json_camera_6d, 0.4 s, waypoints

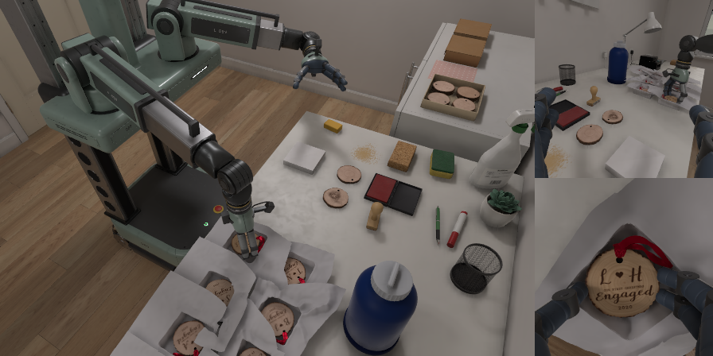R -59 166 967, 4 69 72, 31 68 -67, 66, tips 0 -44 145, 12 40 146, -12 39 146. L 162 -289 1135, 5 77 -64, -100 3 -5, 126, tips 0 75 145, 12 -74 147, -12 -74 147. Camera 846, -3 -69 -73
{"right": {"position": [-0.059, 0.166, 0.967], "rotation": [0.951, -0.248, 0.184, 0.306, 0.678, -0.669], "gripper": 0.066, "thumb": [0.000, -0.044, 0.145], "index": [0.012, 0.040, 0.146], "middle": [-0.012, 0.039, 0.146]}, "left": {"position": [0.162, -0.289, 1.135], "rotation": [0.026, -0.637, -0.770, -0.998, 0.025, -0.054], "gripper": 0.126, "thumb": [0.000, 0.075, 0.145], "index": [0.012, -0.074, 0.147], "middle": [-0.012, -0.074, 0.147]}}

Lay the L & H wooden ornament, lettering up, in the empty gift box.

{"right": {"position": [-0.059, 0.175, 0.976], "rotation": [0.951, -0.248, 0.184, 0.306, 0.677, -0.669], "gripper": 0.051, "thumb": [0.000, -0.033, 0.144], "index": [0.012, 0.029, 0.145], "middle": [-0.012, 0.028, 0.145]}, "left": {"position": [0.162, -0.289, 1.135], "rotation": [0.025, -0.638, -0.770, -0.998, 0.025, -0.054], "gripper": 0.126, "thumb": [0.000, 0.075, 0.145], "index": [0.012, -0.074, 0.147], "middle": [-0.012, -0.074, 0.147]}}
